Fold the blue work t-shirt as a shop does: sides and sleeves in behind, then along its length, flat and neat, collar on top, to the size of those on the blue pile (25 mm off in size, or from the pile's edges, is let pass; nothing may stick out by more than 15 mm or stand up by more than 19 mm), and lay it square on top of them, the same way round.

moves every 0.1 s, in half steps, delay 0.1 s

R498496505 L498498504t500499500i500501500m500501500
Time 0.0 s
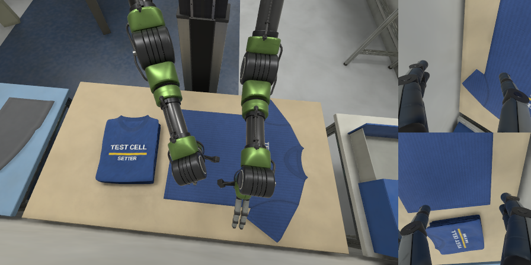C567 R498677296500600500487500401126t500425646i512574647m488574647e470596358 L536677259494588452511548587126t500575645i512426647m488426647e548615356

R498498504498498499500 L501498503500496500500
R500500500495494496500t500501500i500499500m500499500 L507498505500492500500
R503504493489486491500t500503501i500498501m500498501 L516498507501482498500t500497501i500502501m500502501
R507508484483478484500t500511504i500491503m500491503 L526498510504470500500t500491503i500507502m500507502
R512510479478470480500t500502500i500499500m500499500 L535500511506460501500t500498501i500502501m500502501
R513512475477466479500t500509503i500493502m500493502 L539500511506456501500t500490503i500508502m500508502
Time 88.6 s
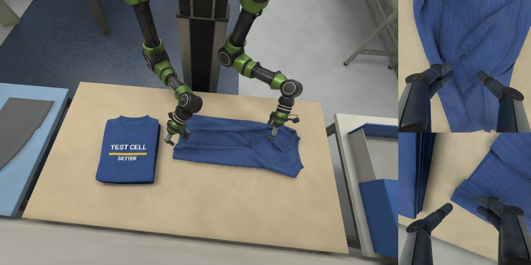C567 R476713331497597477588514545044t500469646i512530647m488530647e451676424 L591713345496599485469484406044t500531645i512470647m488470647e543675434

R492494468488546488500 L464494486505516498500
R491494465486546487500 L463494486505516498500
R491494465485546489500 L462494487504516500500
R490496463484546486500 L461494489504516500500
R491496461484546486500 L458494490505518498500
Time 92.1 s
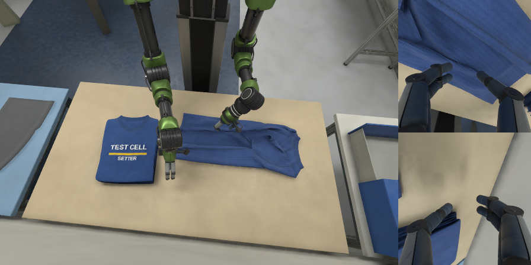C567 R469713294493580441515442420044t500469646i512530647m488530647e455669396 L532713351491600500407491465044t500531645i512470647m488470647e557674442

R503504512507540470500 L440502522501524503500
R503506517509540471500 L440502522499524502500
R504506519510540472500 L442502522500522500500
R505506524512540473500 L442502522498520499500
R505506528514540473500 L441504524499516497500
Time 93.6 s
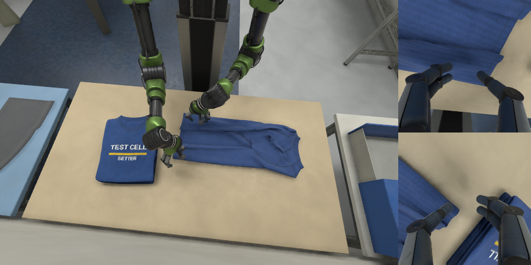C567 R473718311496597474424480438044t500469646i512530647m488530647e451671400 L499718365496600501400496499044t500531645i512470647m488470647e567675435

R509510539521546487500 L458514525499510497500
R510510537519546487500 L461512524499510497500
R509510535518546488500 L463510523499510497500
R508510532517548490500 L467510520
R507510529517548492500 L470510519498508499500
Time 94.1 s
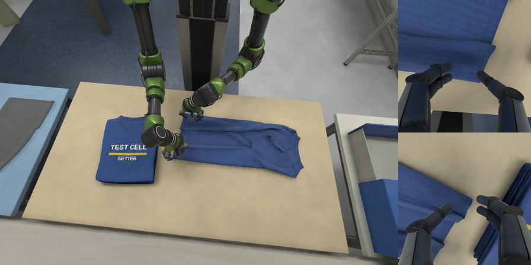C567 R475720319498599488407494463044t500469646i512530647m488530647e450672404 L491721369498600501400498506044t500531645i512470647m488470647e567675432

R507510525516546494500 L472510518498508499500
R504510519512544497500 L475510517
R502510514510542498500 L476508515501506498500
R501510512507538499500 L478506514
R500508509505534498500 L479506513501506498500
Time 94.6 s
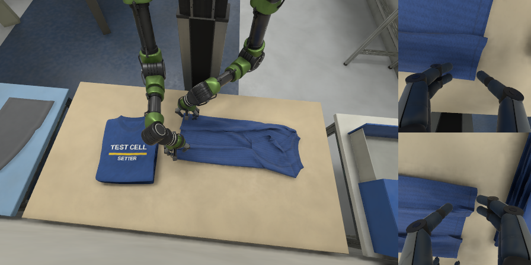C567 R476722322499600498400499493044t500469646i512530647m488530647e449673408 L486722372499600500400499510044t500531645i512470647m488470647e567676429

R502506505503528497500 L484506512
R501504503503524499500 L487504510498504499500
R501504503503520499500 L490504509
R501502503500516500500 L490502507
R500502500500512500500 L493502506500502500500
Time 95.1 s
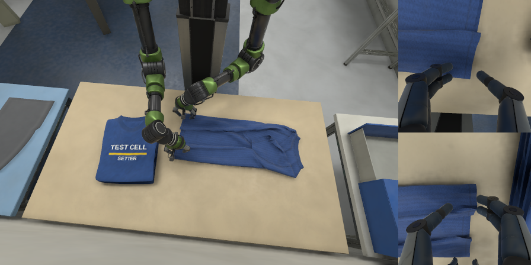C567 R476723323500600500400500509044t500469646i512530647m488530647e449674410 L483724374500600500401500512044t500531645i512470647m488470647e566676428

hold
R500500500
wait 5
L501500503
hold
hold
R502502501500502500500 L504504502
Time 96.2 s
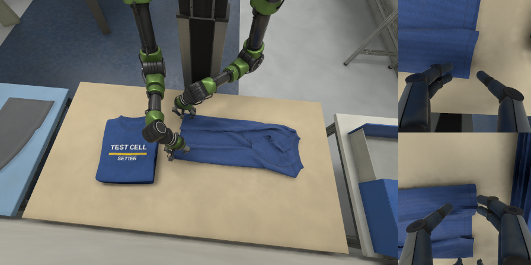C567 R476724323500600500401500512044t500469646i512530647m488530647e449674410 L483724374500600500401500513044t500531645i512470647m488470647e566676428

R504506502 L506508501
R506516501 L511516500500502500500
R509522500500504500500 L515524500
R512528499 L520528500500504500500
R512530499498504499500 L520530500
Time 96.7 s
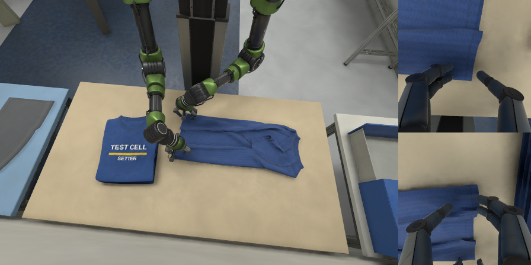C567 R477727322500600500401500514044t500469646i512530647m488530647e449674410 L485727374500600500401500514044t500531645i512470647m488470647e567676429

R512528499498504499500 L518528499498504499500
R511524500 L516524498
R507516499 L513518499
R504510500500502500500
R502506501 L505506502
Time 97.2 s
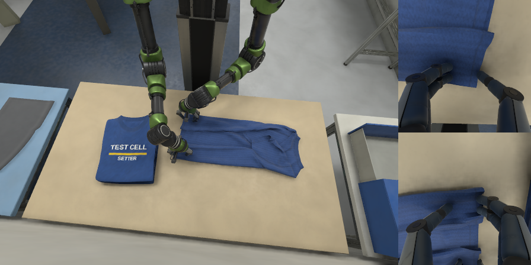C567 R479731322500600500401500516044t500469646i512530647m488530647e450674410 L488731373500600500401500516043t500531645i512471646m488471646e568675430

hold
hold
Rt500504500i500496500m500496500 Lt500496501i500503501m500503501
Rt500505500i500495500m500495500 Li500504501m500504501
Rt500505500m500495500 Lt500495500
Rt500504500i500495500m500495500 Lt500496499i500502500m500502500
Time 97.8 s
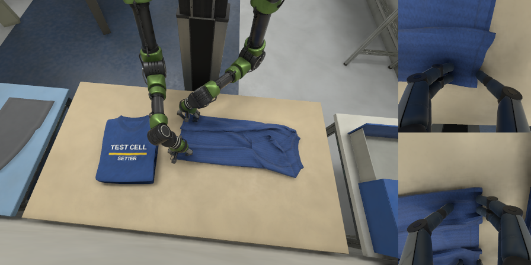C567 R479731322500600500401500517037t500472645i512527646m488527647e450674410 L488731373501600499401501516037t500528646i512474647m488474647e568675430

Rt500507498i500495499m500494499 Lt500488496i500508498m500508498
Rt500515495i500489497m500489497 Lt500482494i500514496m500514496
Rt500520493i500486496m500485496 Lt500482494i500515496m500515496
Ri500487496m500487496 L499502502t500487496i500512497m500512497
Rt500511496i500490497m500490497 Lt500492497i500509498m500509498
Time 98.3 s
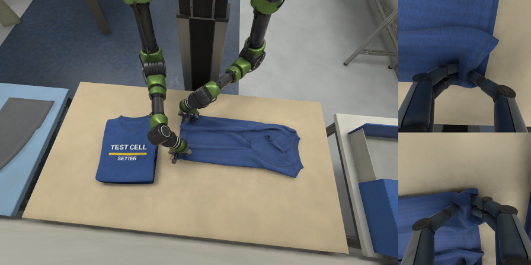C567 R479732322500600500401500517009t500489641i512515644m488515644e450674410 L488732373500600499401501516006t500510640i512486643m488487643e568675431

Rt500508498i500492498m500492498 Lt500493498i500508499m500507499
Lm500507499
Rt500508498i500493498m500492498 L499500502t500492497i500508498m500508498
R499498502i500492498m500491498 L499498502t500491497
R499496502t500509497 L499496502501500503500t500490496i500509497m500508497
R497492501498500499500i500491497m500490497 L497492501
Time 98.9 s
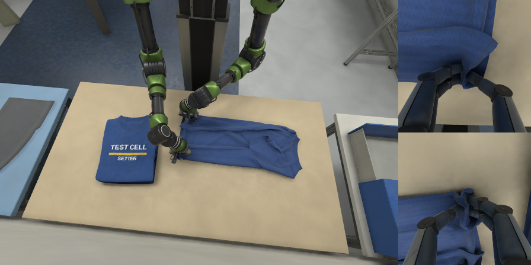C567 R479731322500600500401500517003t500491641i512512644m488512644e450674410 L488732373500600500401500516002t500509641i512490644m488490644e568675431

R497486501t500510496i500490497 L497486503500500504500t500490496m500509497
R495478502497500497500m500490496 L495478502500500504500
R495472502t500511495 L494472504500500504500t500489496
R493464501498498495500i500490496m500489496 L492466503501500507500i500510497m500509497
R492458503498498495500 L492460503500500509500t500489495m500510496
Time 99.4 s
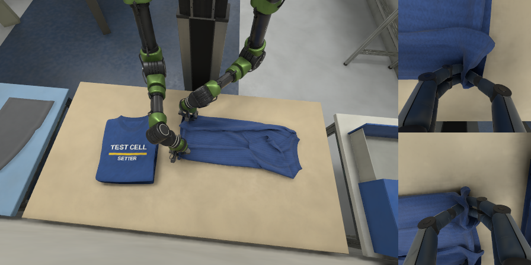C567 R478728322501600499401502516003t500491642i512511645m488511645e449674411 L487728374497600500401497516002t500509642i512490644m488490645e568675431

R492454503496498494500 L492456503502498510500t500488495
R492454503496498494500 L490452502502498510500i500511496m500511496
R492452503496498494500t500512495 L490452502502498510500
R490454502498500495500 L490452502500500509500t500488494
R492458503498500495500 L492458503500500509500t500487494
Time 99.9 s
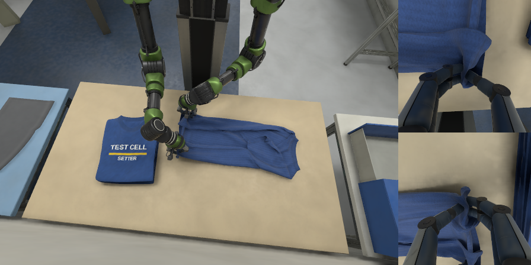C567 R477719322505600496401506515002t500491642i512511645m488511645e448674412 L486720374491600501402491515001t500509643i512490645m488490645e568675432

R493464501i500489496 L492464503501500507500i500511495
R495472502497498497500 L494474504
R497480501m500489496 L497482503500498504500m500511495
hold
R499494502t500513494m500488495
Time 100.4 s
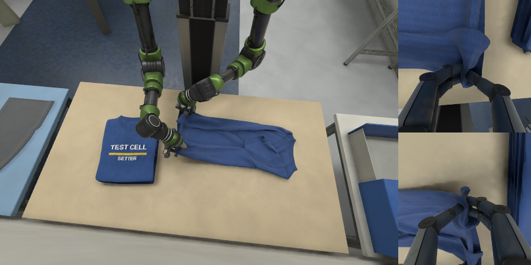C567 R476714322508600495401509514002t500491642i512510645m488511645e448674412 L484714374487599502402487514001t500508643i512490645m488490645e568675432

hold
L499498502
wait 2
R499496502 L499496502
R499494502 L499494502499500502500
R497488501499500497500 L497488503500500504500
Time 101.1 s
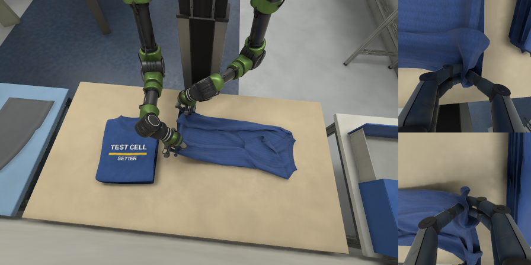C567 R476713322508600495401509514002t500491643i512510645m488511645e448674412 L484713374486599502402486514001t500508643i512490645m488490645e568675432

R496482500 L497482503502500505500
R494474499498500495500 L496474505501500507500
R492466499496498494500 L493468506502500510500
R487458499494498493500 L492462508503500512500
R487452499492498492500 L490454507504500515500
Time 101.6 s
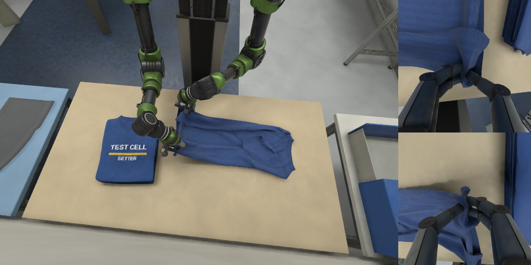C567 R474708322511599493402512513002t500491643i512510645m488511645e447674412 L483708375481598503403480514001t500508643i512490645m488490645e568675433

R486444498492498492500 L492448508503498517500
R488440497493498490500 L492442508503498519500
R490436498493498490500 L492438508504498519500
R491434496493498490500 L495436507504500519500
R495432498491498490500 L497434507505500518500
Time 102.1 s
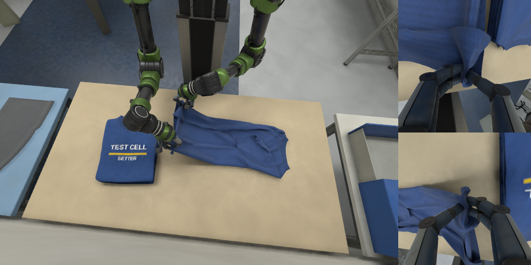C567 R472697321517598489402519511002t500491643i512510645m488511645e446674411 L481697376469595505406468512001t500508643i512490645m488490645e568675434

R497432497492498492500 L498434505504500515500
R498432499492498492500 L499432506503500512500
R498432499492498494500 L499434506504500511500
R498434499492498494500 L500432504504500511500
R499432497492498494500 L500432504504500511500
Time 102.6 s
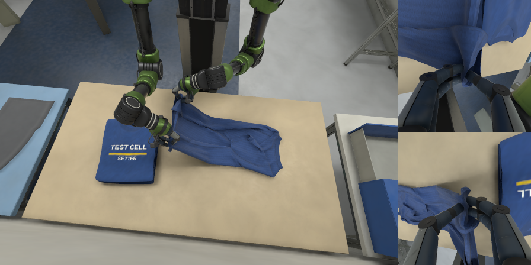C567 R472683320522596484403524509002t500491643i512510645m488511645e445673408 L481684376460592508409460511001t500509643i512491645m488490645e567675433

R499434497492500494500 L500432504504500511500
R498436499493500495500 L500434504502500510500i500511496
R500440500493500495500 L500438504502500510500
R500444500493498495500 L500444504503500508500
R500452500 L500452504504500506500
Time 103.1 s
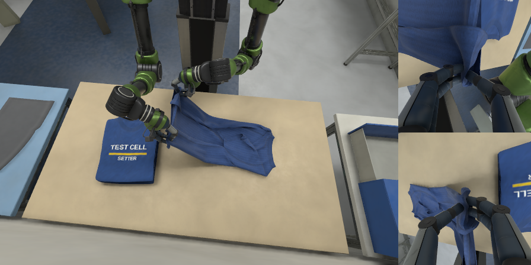C567 R472671319526594479404528507002t500491643i512510645m488511645e445672404 L481671377454588509412454510001t500509643i512491645m488490645e563676430

R500460500495498496500 L500458504502500505500m500511496
R500466500 L500464504502500505500
R500472500497500497500 L500472504
R502478501 L501480503
R502486501 L501486503501500503500m500511495
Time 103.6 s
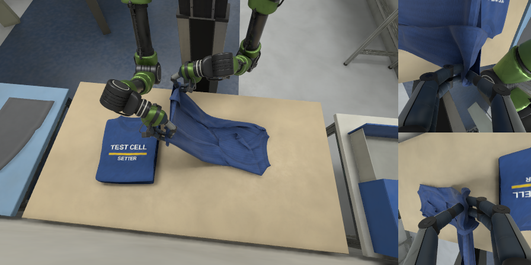C567 R472665319528593477405530506002t500491643i512510645m488511645e444671401 L480665377452587511413451509001t500509643i512491645m488490645e561676427

R500492500498500499500
hold
hold
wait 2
B500502500
B500512500
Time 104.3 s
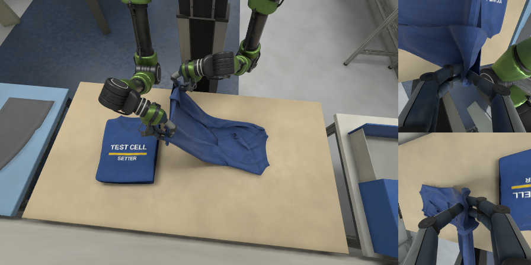C567 R472664319528593477405530506002t500491643i512510645m488511645e444671400 L481664377451586511414450509001t500509643i512491645m488491645e561676427

B500527500
B500542500
B500553499
B500558499
R506500501 L505500502 B500556500
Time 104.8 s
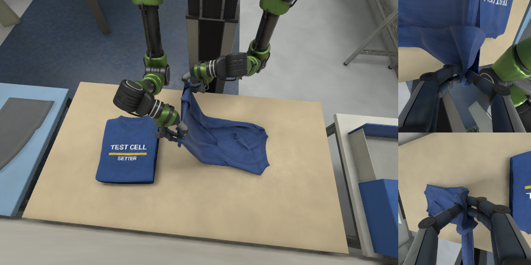C567 R490664317529593477405531506002t500491643i512510645m488511645e466671398 L499664374451587511414450509001t500509643i512491645m488491645e583676424

B500548500
B500536500
B500520500
L487500505
hold
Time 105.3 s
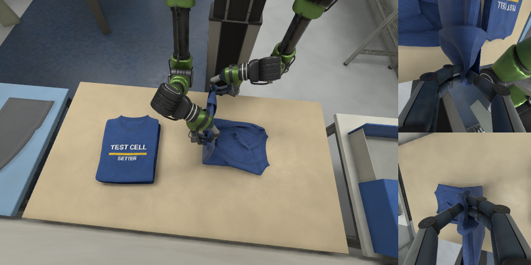C567 R511664314528593477405530506002t500491643i512510645m488511645e482671396 L520664372451586511414450509001t500509643i512491645m488491645e599676421

hold
hold
hold
hold
hold
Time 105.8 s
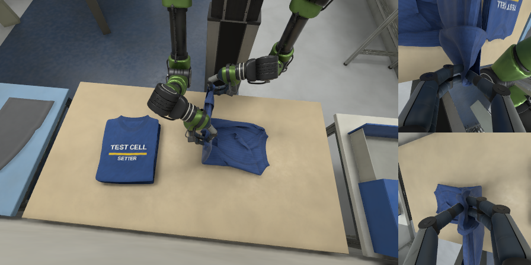C567 R509664314528593477405531506002t500491643i512510645m488511645e481671396 L518663372451586511414450509001t500509643i512491645m488491645e598676422

hold
hold
R498498504
hold
L501498503
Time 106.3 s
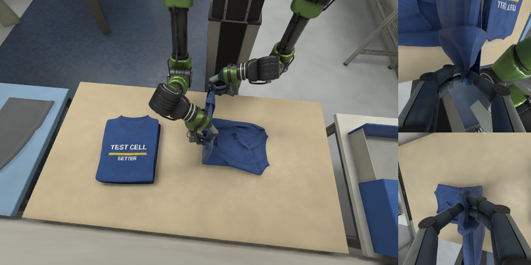C567 R509664315528593477405531506002t500491643i512510645m488511645e482671396 L518663372451586511414450509001t500509643i512491645m488491645e599676422

R502500501
hold
hold
hold
L501502503
hold
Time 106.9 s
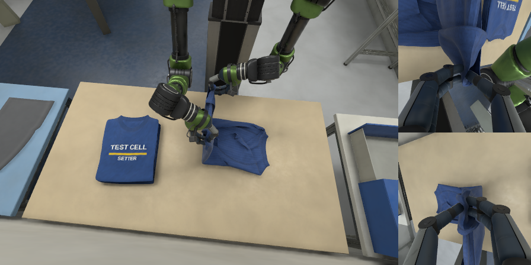C567 R509664315528593477405530506002t500491643i512510645m488511645e482671396 L518663372451586511414450509001t500509643i512491645m488491645e598676421

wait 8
R502502501 L501502503
R504504500499500502500 L504504502
R512510499501500503500 L511510500501500498500
R517516497502500505500 L516516498503498497500
R524522495501500507500 L523524497504498495500
R529528493500502509500 L528530495504498495500
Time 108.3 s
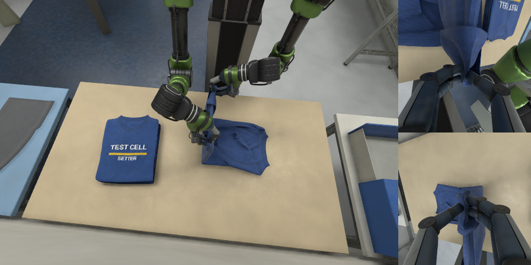C567 R511666314526594478404528506002t500491643i512510645m488511645e483671396 L520665371452587512413451508001t500509643i512491645m488491645e599676423

R535534491501502512500 L536536494505498493500
R542542490502502514500 L543544493506498492500
R549548489502500516500 L548552491509496491500
R554554487503502519500 L555558489509496491500
R557558486503502519500 L558562488509496489500
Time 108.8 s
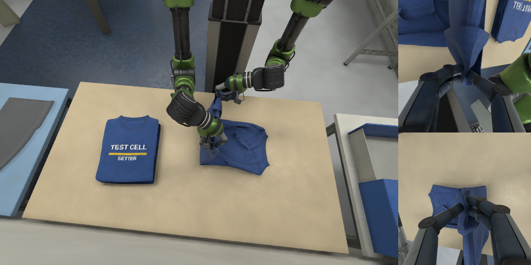C567 R519674312517596479402519507002t500491643i512510645m488511645e487671397 L528674369456589515411455504001t500509643i512491645m488491645e600675428

R558560487503502519500 L559564489509496489500
R560562487503502519500 L559564489508496488500
R560562487503502519500 L559566489509496489500
R559562485503502519500 L560566487509496489500
R559562485503502519500 L560566487509496489500
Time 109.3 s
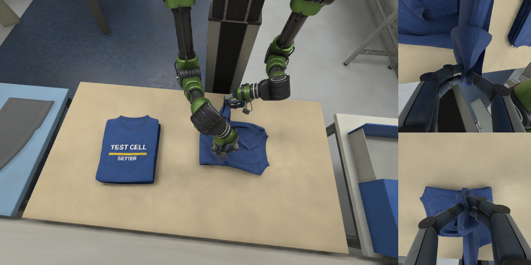C567 R530687309504598482401506509002t500491643i512511645m488511645e492670396 L540686366462590519408461499001t500509643i512491645m488491645e599675433

R559562485503502517500 L560566487505498489500
R558562487504502515500 L559566489502500490500
R558562487505500513500 L559566489500502491500
R558562487504500511500 L559568489500502491500
R560562487504500511500 L559568489500502491500
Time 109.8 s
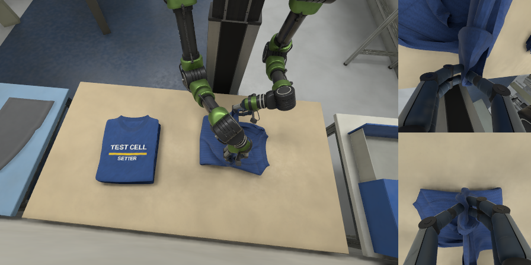C567 R542699305493599486401495510002t500492643i512511646m488511645e498668392 L551699363467592520406467498001t500509643i512491645m488491645e596674435

R558564487504502511500 L559568489500502491500
R558562488504502511500 L557566490
R555560489505502509500 L557562490499500493500
R552556490505502509500 L552558492499500493500
R548552491505500509500 L549556493499500493500
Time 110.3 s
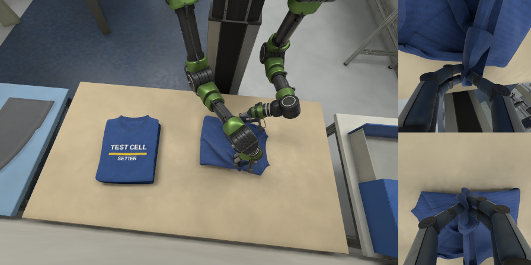C567 R553712303486598490401487511002t500492642i512511646m488511645e505665387 L563711360471594520404471498001t500509643i512491645m488491645e593674435

R543548491503500508500i500488495 L544552493499502493500
R539542491504500506500 L540548494501502494500
R534538493502502505500 L536542494501502494500
R531534494502502505500 L532538497
R527528494502500505500 L528532497500500496500
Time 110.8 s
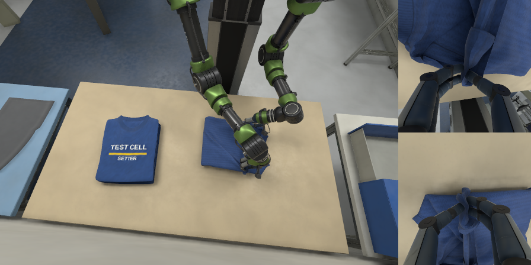C567 R561721301481598493402482511002t500492642i512511646m488511645e511660382 L571721358474594520403474499001t500509643i512491645m488491645e591675433

R523524497 L525528498
R519520497501500503500 L518522499500500496500
R514516498 L515518500
R510510498 L511514500
R507506499
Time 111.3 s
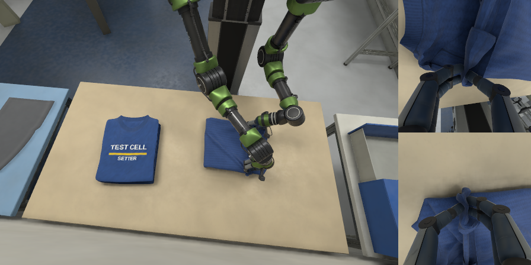C567 R565725300479598494403480511002t500492642i512511646m488511645e515656379 L575725357476595520403476499001t500509643i512491645m488491645e591675432

R502504501500500500500
hold
hold
R499498502500500500500
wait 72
Rm500488495
Rt500508496i500492496m500492496 Lt500491496i500507497m500507497
Rt500496500i500502499m500502499 Lt500503500i500497500m500497500
Rt500486503i500510501m500510501 Lt500513502i500488501m500488501
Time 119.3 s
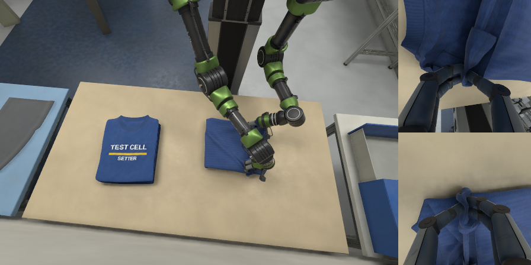C567 R565726300479597494403479511003t500491642i512511646m488512645e515656378 L575726357476595520403476499001t500509643i512491645m488490645e591675432

Rt500485503i500512501m500512501 Lt500516502i500486501m500487501
Rt500487502i500511501 Lt500514502i500488501m500489501
Rt500494501i500505501m500505501 Lt500506501i500494501m500495501
Rt500498500 Li500499500
Rt500498500i500502500m500502500 Lt500502500i500498500m500498500
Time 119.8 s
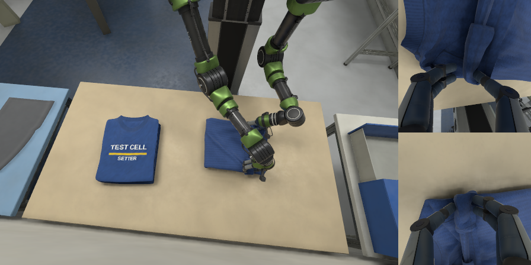C567 R565726300479597494403479511031t500475645i512523647m488523647e515656378 L575726357476595520403476499031t500525645i512477647m488477647e591675432

R499500502 L500500500498502499500
R502500501t500499500 L502500501t500501500
R509500500502500496500m500501500 L508502501497502497500
R513500499501500494500 L513502499496502494500
R520502500501500492500 L521502498495504491500
R524502500502500490500 L523502497494506489500
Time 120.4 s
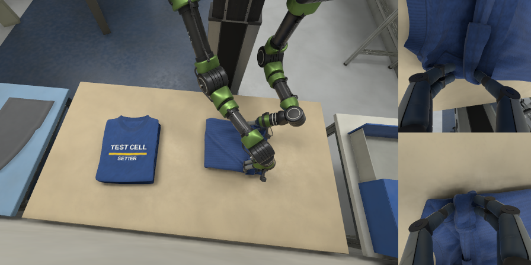C567 R567726299480598495402481511034t500474645i512525647m488525646e516655377 L577726357478596519402478501034t500526645i512475646m488475647e590675432

R528502501503502488500 L526502496493508486500
R529500500504502486500 L528502497491508485500
R529500500502502486500 L528500497491508485500
R528498501502500486500 L528500497491508485500
R525496502503500488500 L524496495491506485500
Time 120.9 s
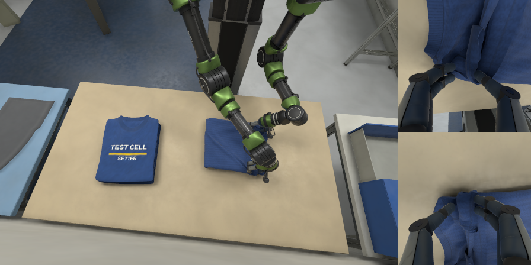C567 R573727299488599497401489511034t500474645i512525647m488525646e517653375 L582727356488598515401487506034t500526645i512475646m488475647e590675432

R523492503503502488500 L522492494491506485500
R523484503503502488500 L520484494492506488500
R521478503503502488500 L518478495492506488500
R516474503502502490500 L516474494491506490500
R512474503501502492500 L512474497493506490500
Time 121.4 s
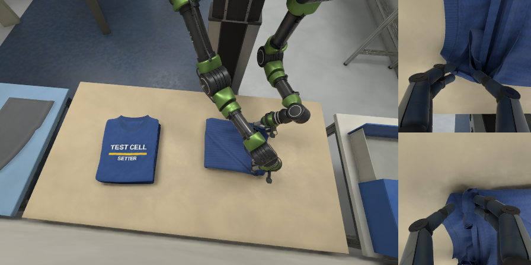C567 R578725299496600499401496512034t500474645i512525647m488525646e518652374 L587725354497599510401496511034t500526645i512475646m488475647e590675432

R507478503502502495500 L508480497494504493500
R505484504502500495500 L504484500
R503490503
hold
hold
